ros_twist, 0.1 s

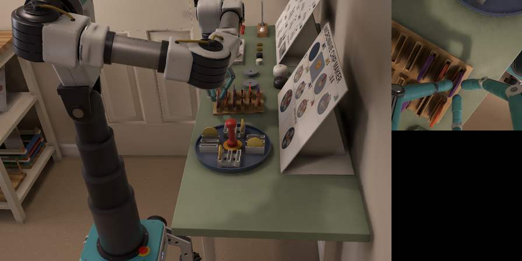R 384 174 913, 0 0 -100, -100 -2 0, 16, tips 0 -14 200, 12 7 199, -13 8 199. Base. Camera 498 -1119 1680, -12 81 -57, 99 9 -9

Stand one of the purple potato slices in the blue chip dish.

twist: {linear: {x: 0.000, y: 0.000, z: 0.000}, angular: {x: 0.00, y: 0.00, z: 0.00}}
gripper: {position: 0.007}
thumb: {thumb_x: 0.000, thumb_y: 0.020, thumb_z: 0.000}
index: {index_x: -0.020, index_y: -0.010, index_z: 0.000}
middle: {middle_x: 0.020, middle_y: -0.010, middle_z: 0.000}
cmd_vel: {linear: {x: 0.000, y: 0.000}, angular: {z: 0.00}}
